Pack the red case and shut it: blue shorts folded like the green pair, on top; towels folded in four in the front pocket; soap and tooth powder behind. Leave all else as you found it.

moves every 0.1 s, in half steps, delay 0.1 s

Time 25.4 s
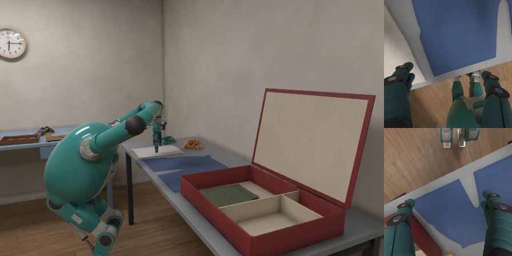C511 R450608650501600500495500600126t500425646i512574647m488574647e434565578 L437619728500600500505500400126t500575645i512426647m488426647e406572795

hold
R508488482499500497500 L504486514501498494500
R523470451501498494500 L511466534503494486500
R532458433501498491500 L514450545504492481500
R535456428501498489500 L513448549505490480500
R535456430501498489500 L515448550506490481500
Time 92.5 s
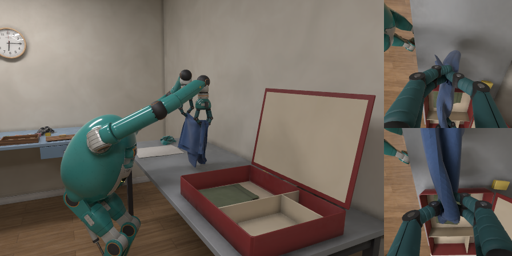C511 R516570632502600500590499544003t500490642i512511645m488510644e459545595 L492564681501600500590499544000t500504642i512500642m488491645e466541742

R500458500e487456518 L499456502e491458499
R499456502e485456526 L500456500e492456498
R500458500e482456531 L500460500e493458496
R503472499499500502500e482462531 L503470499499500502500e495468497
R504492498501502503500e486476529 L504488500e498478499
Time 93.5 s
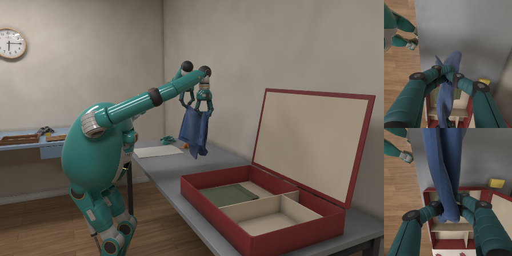C511 R516560631500600500590500544003t500490642i512510645m488510644e454533604 L493553681500600500590500544000t500504642i512500642m488491645e464529741

hold
hold
hold
hold
hold
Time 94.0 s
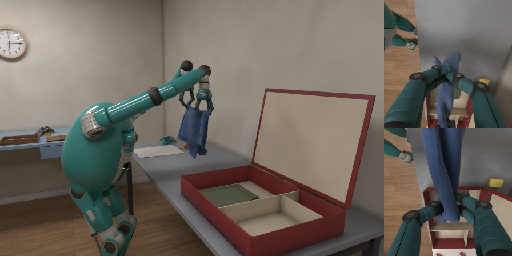C511 R516560632500600500590500544003t500490642i512510645m488510644e454533605 L493553681500600500590500544000t500504642i512500642m488491645e464529741

hold
hold
hold
hold
hold
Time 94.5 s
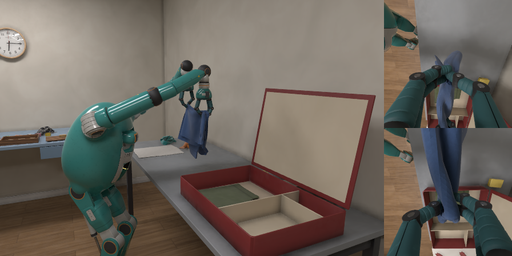C511 R516560632500600500590500544003t500490642i512510645m488510644e454533605 L493553681500600500590500544000t500504642i512500642m488491645e464529741

hold
hold
hold
hold
hold
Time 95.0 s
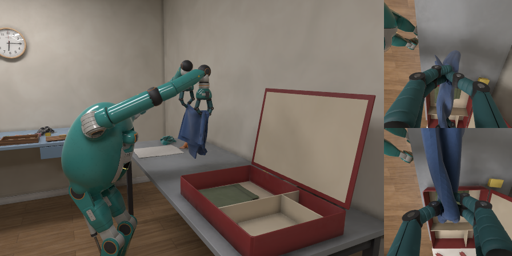C511 R516559632500600500590500544003t500490642i512510645m488510644e454533605 L493553681500600500590500544000t500504642i512500642m488491645e464529741

hold
hold
hold
hold
hold
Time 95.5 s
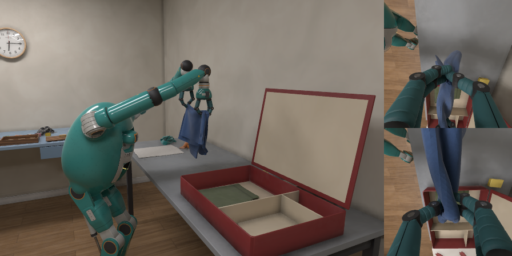C511 R516559632500600500590500544003t500490642i512510645m488510644e454533605 L493553681500600500590500544000t500504642i512500642m488491645e464529741

hold
hold
hold
hold
hold
hold
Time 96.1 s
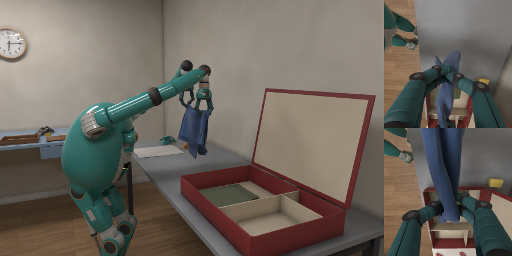C511 R516559632500600500590500544003t500490642i512510645m488510644e454533605 L493553681500600500590500544000t500504642i512500642m488491645e464529741

hold
hold
hold
hold
hold
hold
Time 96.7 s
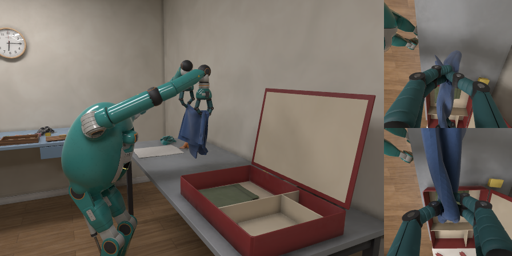C511 R516559632500600500590500544003t500490642i512510645m488510644e454533605 L493553681500600500590500544000t500504642i512500642m488491645e464529741

hold
hold
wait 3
B501498501
B502495503
B503492505
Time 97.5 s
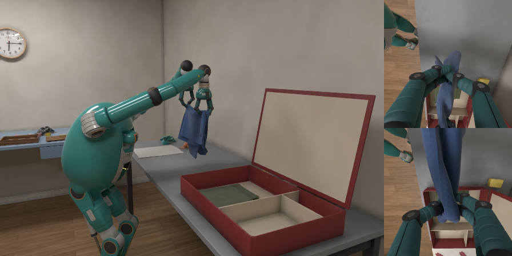C511 R516559632500600499590500544003t500490642i512510645m488510644e454533604 L493553681500600500590500544000t500504642i512500642m488491645e464529740

B504489507
B506487508
B507484510
B508481511
B509479513
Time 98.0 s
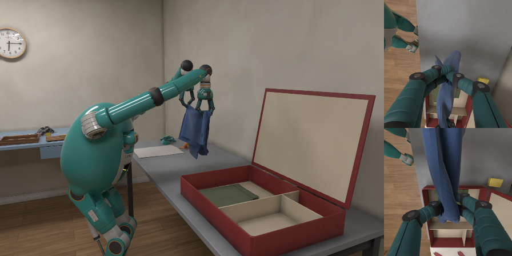C511 R519559629500600499588500547003t500490642i512510645m488510644e458533599 L494553677500600500588500547000t500504642i512500642m488491645e463529735

B510477514
B511475515
B512472517
B514470518
B514469519
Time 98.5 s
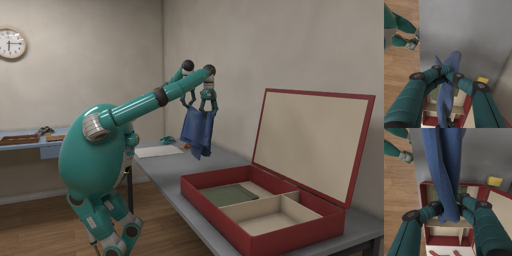C511 R523559622500600499585500552003t500490642i512510645m488510644e465533589 L496553670500600500586500552000t500504642i512500642m488491645e462529725

B515467520
Lt500482489 B515466521
B516464522
B516463522
B517462523
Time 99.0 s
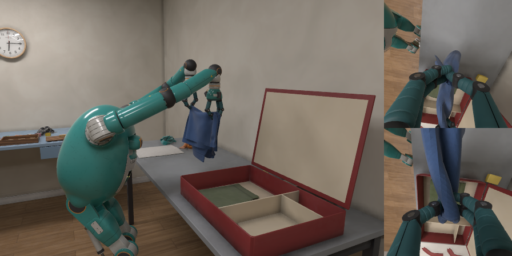C511 R531559615500600499581500558003t500490642i512510645m488510644e475533576 L499553660500600500581500558000t500504642i512500642m488491645e461529712

B517462524
B518461524
B518461524
B518460524
B518460524
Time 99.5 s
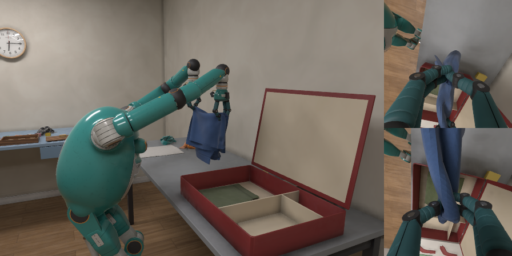C511 R540559606500600500576500566003t500490642i512510645m488510644e488533563 L504553648500600500576500565000t500504642i512500642m488491645e461529697

B517461524
B517461524
B517462524
B517462523
B517463522
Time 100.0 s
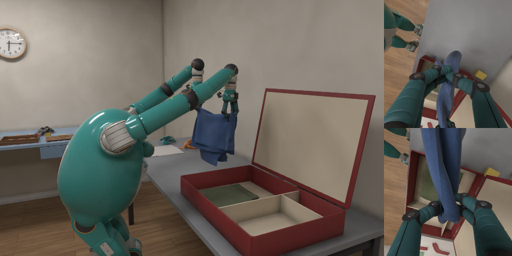C511 R549559599500600500569500572003t500490642i512510645m488510644e501533552 L510553638500600500569500572000t500504642i512500642m488491645e463529683

B516465521
B515466521
B514468520
B514469519
B513471517
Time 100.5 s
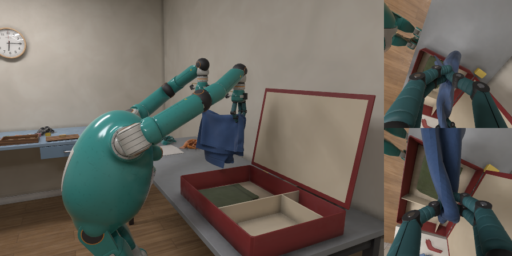C511 R558559593500600500563500577003t500490642i512510645m488510644e514533542 L516553629500600500564500577000t500504642i512500642m488491645e466529670

L500500500 B512473516
B511475515
B510477514
B508480513
B507483511
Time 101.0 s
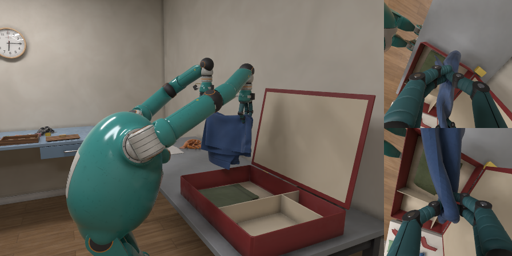C511 R565559589500600500559500581003t500490642i512510645m488510644e523533536 L521553622500600500559500581000t500504642i512500642m488491645e468529661

B507485509
B506487507
B504490506
B503493505
B502496503
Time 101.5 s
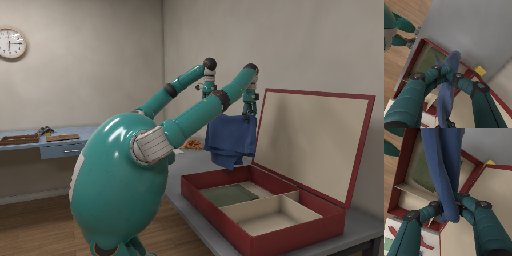C511 R569560588500600500556500583003t500490642i512510645m488510644e528533534 L524553619500600500556500583000t500504642i512500642m488491645e470529657

hold
hold
hold
hold
hold
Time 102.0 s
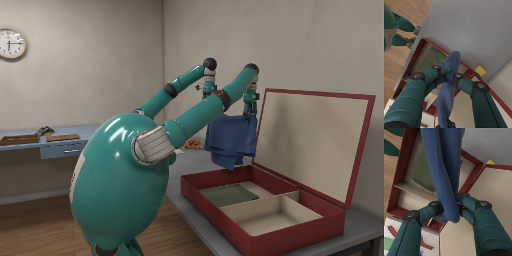C511 R569559588500600500556500583003t500490642i512510645m488510644e528533534 L524553619500600500556500583000t500504642i512500642m488491645e470529657

hold
R506500485502508497500 L514502492501508498500
R510504467503518495500e562508420 L527504485502518497500e515488486
R513508452506522494500e563504407 L538506478505522496500e514482480
R512508447506524494500e550500409 L541504477506524494500e517480478
